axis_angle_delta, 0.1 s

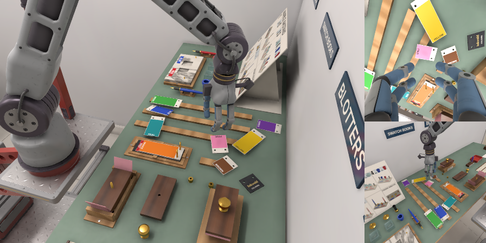R 761 200 970, -6 4 -100, 52 -85 -6, 43, tips 18 -29 146, 18 29 147, -18 29 147, -18 -29 147. Base. Camera 845 -433 1498, -22 73 -65, 96 29 0

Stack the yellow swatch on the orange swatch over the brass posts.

position: 5.5 3.0 -2.2; rotation: 0.05 0.09 0.99 13.4; gripper: 4.3; thumb: 0.0 0.0 0.0; index: 0.0 0.0 0.0; middle: 0.0 0.0 0.0; ring: 0.0 0.0 0.0
base: 0.0 0.0 0.0
